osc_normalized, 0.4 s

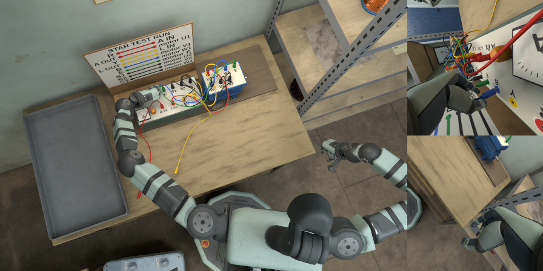R 383 -257 972, -28 -17 -94, 81 49 -33, 17, tips 13 18 104, 13 60 105, 5 36 63, -8 34 56. L 594 492 958, 72 12 -69, -17 99 0, 8, tips 13 -24 105, 13 -54 106, 6 -36 62, -8 -34 56. Base. Camera 96 211 2268, 24 3 -97, 11 -99 0

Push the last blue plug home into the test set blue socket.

[0.000, 0.000, 0.000, 0.000, 0.000, 0.000, 0.57, 0.000, 0.000, 0.000, 0.000, 0.000, 0.000, 0.000, 0.000, 0.000, 0.000, 0.000, 0.000, 0.012, 0.003, -0.003, 0.000, 0.000, 0.000, 1.00, 0.000, -0.055, 0.000, 0.013, 0.052, 0.001, 0.000, 0.000, 0.000, 0.000, 0.000, 0.000, 0.000, 0.000, 0.000]
